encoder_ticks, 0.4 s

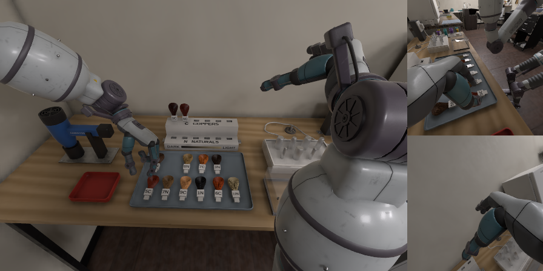R joints 62 -12 -17 139 -7 -89 60, 673 25 402, 62 68 -39, 79 -52 33, 119, tips 21 -14 152, 30 130 154, 6 130 155. L joints -5 126 -3 110 -10 54 100, 490 373 86, -46 -14 -88, -33 94 2, 18, tips 22 -31 153, 22 -85 155, 8 -54 93. Torso joints 399. Camera 226 36 540, 70 32 -63, 42 -91 0
2749,1912,1858,3626,1967,1038,2728,119,21,-14,152,30,130,154,6,130,155,1994,3479,2017,3296,1932,2667,3184,18,22,-31,153,22,-85,155,8,-54,93,399

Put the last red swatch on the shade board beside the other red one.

2749,1912,1858,3626,1967,1039,2729,119,21,-14,152,30,130,154,6,130,155,1945,3479,2034,3287,1940,2680,3181,18,22,-31,153,22,-85,154,9,-54,93,399
